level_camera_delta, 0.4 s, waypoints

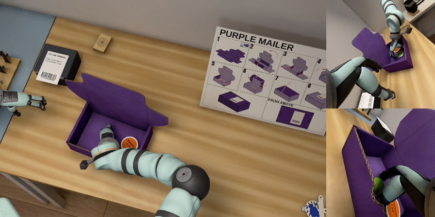R -189 1329 446, 4 100 1, -14 0 99, 68, tips 13 0 104, 18 84 106, 3 78 105. L -407 1175 500, 14 99 3, -96 14 -22, 65, tips 13 0 104, 17 -78 105, 3 -78 105. Base. Camera 1346, -1 92 39, 100 1 0

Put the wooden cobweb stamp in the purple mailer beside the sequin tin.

R509415492500498500498t500500500i500495500m500500500 L500500500500500500501t500500500m500500500 B500500500
